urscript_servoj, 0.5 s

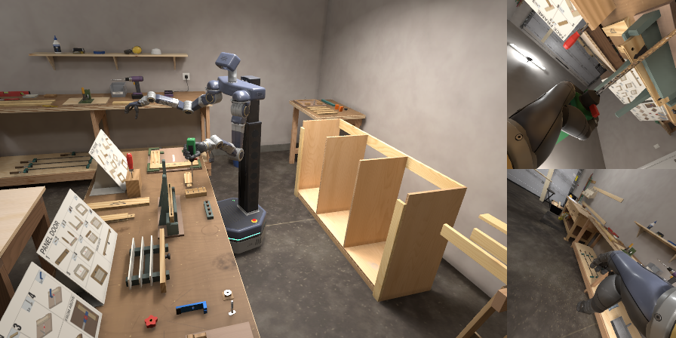R joints 61 67 -55 64 20 -58 42, 628 -602 234, 31 -22 -93, 64 -68 37, 76, tips 15 1 125, 21 92 125, 4 92 126, -13 93 122, -27 91 108. L joints 28 13 5 106 25 -33 -116, 541 487 260, 54 84 3, -84 54 6, 0, tips 16 -36 119, 20 -50 123, 5 -43 120, -12 -48 119, -29 -63 109. Torso joints 570. Base. Camera 1050 1987 924, -47 -77 -42, -86 51 3
servoj([1.0618, 1.1689, -0.9576, 1.1139, 0.3410, -1.0076, 0.7261]) # right
rq_move(52) # right
set_thumb([0.015, 0.001, 0.125]) # right
set_index([0.021, 0.092, 0.125]) # right
set_middle([0.004, 0.092, 0.126]) # right
set_ring([-0.013, 0.093, 0.122]) # right
set_little([-0.027, 0.091, 0.108]) # right
servoj([0.4941, 0.2295, 0.0954, 1.8539, 0.4389, -0.5746, -2.0322]) # left
rq_move(255) # left
set_thumb([0.016, -0.036, 0.119]) # left
set_index([0.020, -0.050, 0.123]) # left
set_middle([0.005, -0.043, 0.120]) # left
set_ring([-0.012, -0.048, 0.119]) # left
set_little([-0.029, -0.063, 0.109]) # left
set_torso([0.570])
set_base([0.000, 0.000, 0.0000])

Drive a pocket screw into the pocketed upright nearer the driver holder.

set_ring([-0.013, 0.092, 0.122]) # right
set_little([-0.028, 0.094, 0.108]) # right
servoj([0.5070, 0.1869, 0.0803, 1.8190, 0.5008, -0.5061, -2.0943]) # left
set_thumb([0.017, -0.062, 0.108]) # left
set_index([0.020, -0.034, 0.115]) # left
set_middle([0.005, -0.043, 0.119]) # left
set_little([-0.028, -0.062, 0.109]) # left
